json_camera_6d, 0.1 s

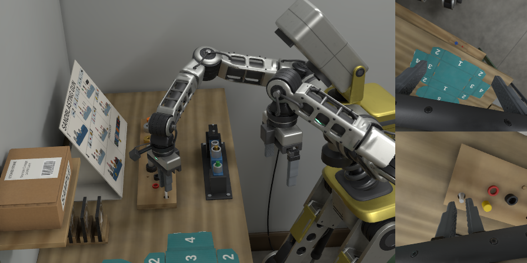R -94 157 1924, 3 84 55, -57 -43 70, 17. L 188 78 1500, 3 84 55, 32 51 -80, 110. Camera 1244, -3 -84 -55
{"right": {"position": [-0.094, 0.157, 1.924], "rotation": [-0.819, 0.334, -0.466, -0.572, -0.432, 0.697], "gripper": 0.017}, "left": {"position": [0.188, 0.078, 1.500], "rotation": [0.947, -0.197, 0.253, 0.319, 0.510, -0.799], "gripper": 0.110}}

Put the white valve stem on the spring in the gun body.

{"right": {"position": [-0.093, 0.164, 1.929], "rotation": [-0.820, 0.332, -0.467, -0.572, -0.432, 0.697], "gripper": 0.017}, "left": {"position": [0.188, 0.078, 1.500], "rotation": [0.947, -0.197, 0.253, 0.319, 0.510, -0.799], "gripper": 0.110}}
